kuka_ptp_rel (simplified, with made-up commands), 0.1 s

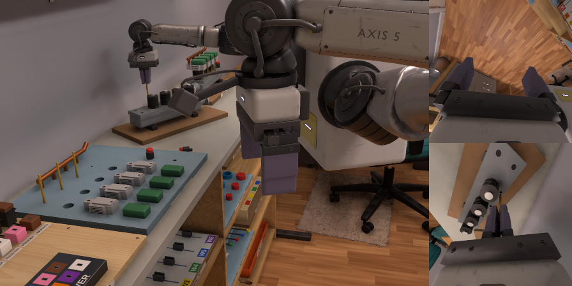R joints 78 83 -70 70 -94 97 -92, 420 -709 1083, 0 0 -100, 98 -20 0, 5. L joints 31 114 -9 127 120 -95 30, 283 440 1239, 0 0 -100, 0 -100 0, 94. Torso joints 526. Base. Camera 417 943 1476, -13 -92 -37, -99 16 -5

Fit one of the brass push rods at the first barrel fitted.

R: PTP_REL {A1 -0.37, A2 0.06, A3 -0.14, A4 0.07, A5 0.16, A6 -0.47, A7 0.04}
R: GRIP(0.0)
